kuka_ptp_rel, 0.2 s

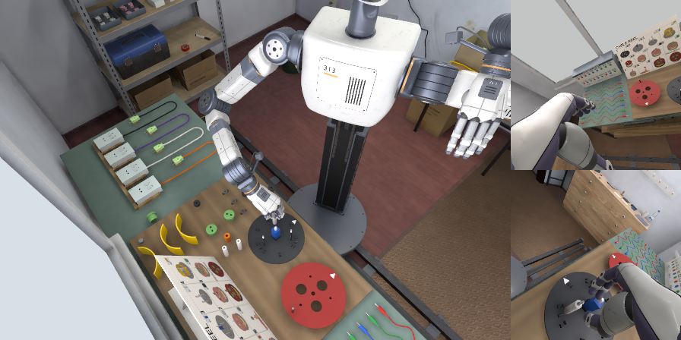R joints 22 43 -46 110 72 -64 -44, 401 -113 122, -2 3 -100, 9 100 3, 26, tips 15 26 124, 24 67 125, 7 67 125, -10 40 62, -22 40 55. L joints 129 88 -58 143 119 -110 60, 249 300 569, 0 0 -100, -100 0 0, 96, tips 15 12 123, 21 -106 124, 4 -106 125, -13 -107 122, -28 -104 102. Torso joints 826. Base. Camera 908 164 1177, -49 -32 -81, -46 89 -7

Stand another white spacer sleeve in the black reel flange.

R: PTP_REL {A1 2.96, A2 0.20, A3 2.13, A4 -2.38, A5 0.56, A6 -1.19, A7 2.79}
R: GRIP(27.9)
R: SET_thumb({thumb_x 0.3, thumb_y -1.7, thumb_z 0.0})
R: SET_index({index_x 0.1, index_y 1.1, index_z -0.1})
R: SET_ring({ring_x 0.0, ring_y -0.3, ring_z 1.0})
R: SET_little({little_x 0.0, little_y 0.5, little_z 1.6})
